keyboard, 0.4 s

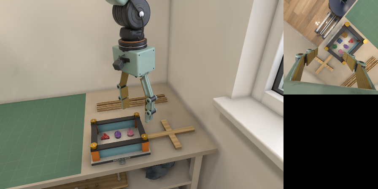R -30 397 597, 1 100 0, -71 0 71, 116. Base. Camera 1404, -1 48 87, 100 3 0

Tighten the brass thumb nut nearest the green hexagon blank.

> a17 r32 w7 z60
